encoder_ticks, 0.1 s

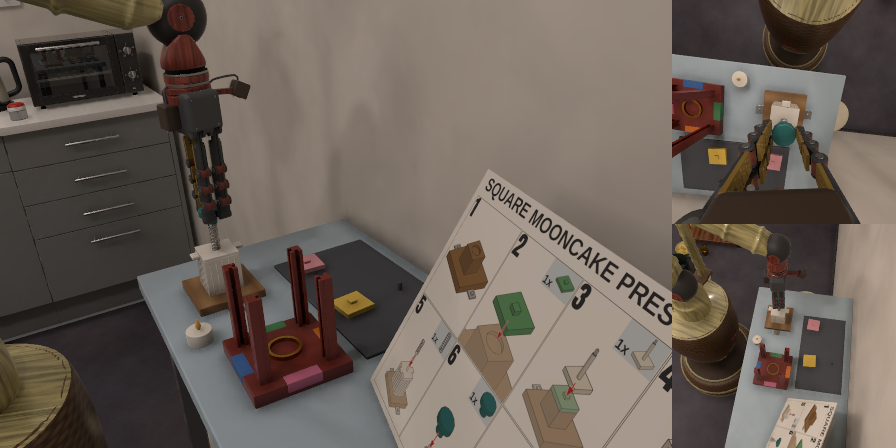R joints -8 -14 19 106 0 69 166, 435 56 160, 0 0 -100, -37 93 0, 36. Torso joints 63. Camera 422 -817 486, 22 89 -41, 96 -27 -7
1959,1886,2266,3258,2048,2827,3935,36,63

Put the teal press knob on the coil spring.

1958,1887,2266,3258,2047,2826,3936,48,62
